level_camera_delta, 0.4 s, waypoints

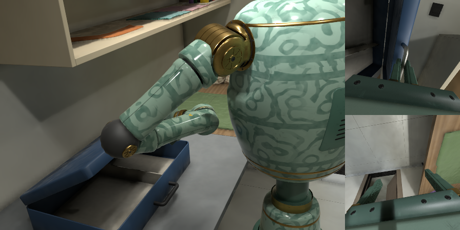R 496 565 1397, 15 91 39, -94 0 34, 110. L -126 446 983, -88 20 43, -18 -98 8, 10. Base. Camera 748, -3 39 92, 100 9 0

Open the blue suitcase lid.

R500500500500500500500 L477466511504499507497 B500500500
